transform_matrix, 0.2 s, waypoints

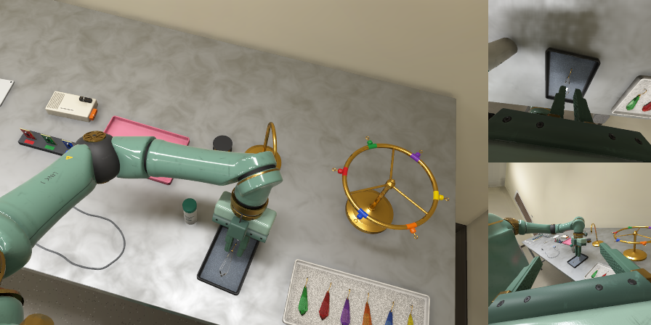R 468 -202 292, 1 100 -7, 100 -1 -7, 110. L 467 167 52, -29 -18 -94, 53 -85 0, 16. Camera 261 -53 897, 34 38 -86, 82 -57 7
right matrix: 0.066 0.998 0.009 0.468 0.068 -0.014 0.998 -0.202 0.995 -0.066 -0.069 0.292; gripper: 0.110
left matrix: 0.796 0.533 -0.288 0.467 0.501 -0.846 -0.180 0.167 -0.339 -0.001 -0.941 0.052; gripper: 0.016

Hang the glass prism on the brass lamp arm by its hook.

right matrix: 0.066 0.998 0.009 0.468 0.068 -0.013 0.998 -0.202 0.996 -0.065 -0.069 0.293
left matrix: 0.797 0.533 -0.284 0.467 0.502 -0.846 -0.178 0.167 -0.335 -0.001 -0.942 0.052
